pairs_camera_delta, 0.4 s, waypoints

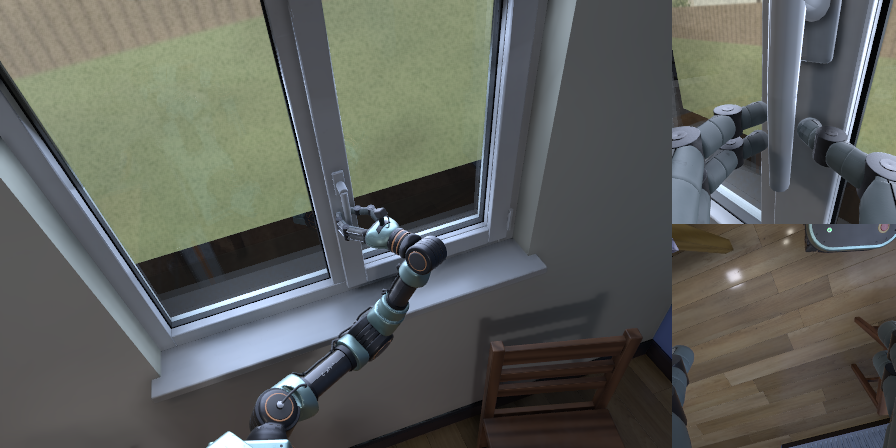R 99 857 668, 15 72 68, 3 -69 72, 126, tips 0 -75 146, 12 74 147, -12 74 147. L 27 -22 1174, -74 -39 55, 66 -59 47, 19, tips 0 18 146, 12 -18 146, -12 -18 146. Camera 2123, -15 -72 -68

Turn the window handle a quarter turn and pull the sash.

R: position x=+0 y=+0 z=+0 rotation rx=+0.0 ry=+0.0 rz=-0.1 | L: position x=-2 y=-1 z=+2 grip=-14 thumb thumb_x=+0 thumb_y=-8 thumb_z=+0 index index_x=+0 index_y=+8 index_z=+0 middle middle_x=+0 middle_y=+8 middle_z=+0
